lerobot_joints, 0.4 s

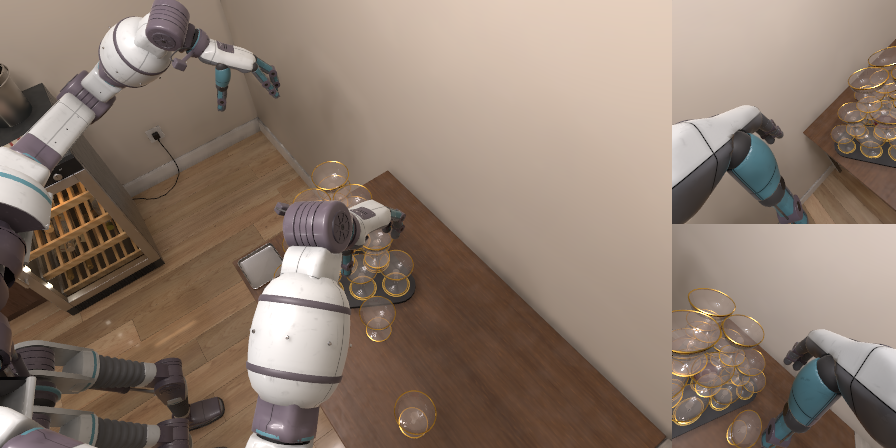R joints 99 38 -64 103 -116 79 -149, 769 -65 351, 2 -2 -100, 88 48 0, 111, tips 22 -8 153, 30 123 155, 6 123 154. L joints 62 71 -13 118 70 -91 31, 619 445 406, 0 0 -100, -100 0 0, 119, tips 21 13 152, 30 -130 154, 6 -130 154. Torso joints 494. Camera 645 -530 1123, 8 58 -81, 95 -29 -11
{"right_j1.pos": 99.0, "right_j2.pos": 38.1, "right_j3.pos": -63.6, "right_j4.pos": 102.9, "right_j5.pos": -116.2, "right_j6.pos": 79.2, "right_j7.pos": -149.1, "right_grip.pos": 93, "right_thumb_x.pos": 21.5, "right_thumb_y.pos": -7.6, "right_thumb_z.pos": 153.2, "right_index_x.pos": 29.8, "right_index_y.pos": 123.2, "right_index_z.pos": 154.6, "right_middle_x.pos": 5.5, "right_middle_y.pos": 123.4, "right_middle_z.pos": 154.5, "left_j1.pos": 61.9, "left_j2.pos": 71.4, "left_j3.pos": -12.9, "left_j4.pos": 118.1, "left_j5.pos": 69.5, "left_j6.pos": -91.3, "left_j7.pos": 30.6, "left_grip.pos": 100, "left_thumb_x.pos": 21.4, "left_thumb_y.pos": 13.5, "left_thumb_z.pos": 151.9, "left_index_x.pos": 29.9, "left_index_y.pos": -129.6, "left_index_z.pos": 153.6, "left_middle_x.pos": 5.8, "left_middle_y.pos": -130.1, "left_middle_z.pos": 154.5, "t1.pos": 494.4}

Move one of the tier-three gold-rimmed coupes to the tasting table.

{"right_j1.pos": 102.5, "right_j2.pos": 29.1, "right_j3.pos": -63.6, "right_j4.pos": 95.8, "right_j5.pos": -110.4, "right_j6.pos": 78.3, "right_j7.pos": -158.7, "right_grip.pos": 93, "right_thumb_x.pos": 21.6, "right_thumb_y.pos": -7.5, "right_thumb_z.pos": 153.2, "right_index_x.pos": 29.7, "right_index_y.pos": 123.4, "right_index_z.pos": 154.6, "right_middle_x.pos": 5.6, "right_middle_y.pos": 123.6, "right_middle_z.pos": 154.5, "left_j1.pos": 61.9, "left_j2.pos": 71.4, "left_j3.pos": -12.9, "left_j4.pos": 118.1, "left_j5.pos": 69.6, "left_j6.pos": -91.3, "left_j7.pos": 30.6, "left_grip.pos": 100, "left_thumb_x.pos": 21.4, "left_thumb_y.pos": 13.5, "left_thumb_z.pos": 151.9, "left_index_x.pos": 29.9, "left_index_y.pos": -129.6, "left_index_z.pos": 153.6, "left_middle_x.pos": 5.8, "left_middle_y.pos": -130.1, "left_middle_z.pos": 154.5, "t1.pos": 494.3}
